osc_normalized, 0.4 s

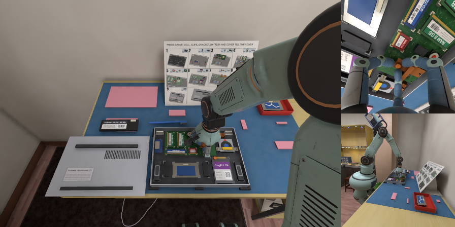R 367 75 25, 0 0 -100, 100 0 0, 20, tips 0 -18 133, 15 9 133, -16 9 133. Base. Head 0 52. Camera 50 210 648, 62 0 -79, 0 -100 0

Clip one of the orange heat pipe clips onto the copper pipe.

[0.001, 0.000, 0.079, 0.000, 0.000, 0.000, 0.73, 0.000, 0.000, 0.000, 0.000, 0.000, 0.000, 0.000, 0.000, 0.000, 0.000, 0.000, 0.000, 0.000, 0.000]
